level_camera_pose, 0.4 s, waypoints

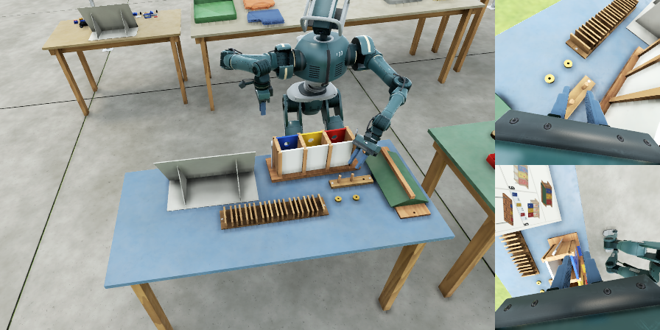R 19 892 1273, -1 100 0, -15 0 99, 24. L 418 1076 1093, -52 77 -39, -61 -1 80, 30. Base. Camera 1203, -4 69 72, 100 5 0
R505723568499600500485500599024 L604769523448577461439499580030 B500500500

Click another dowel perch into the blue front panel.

L605791523449577461440500580030
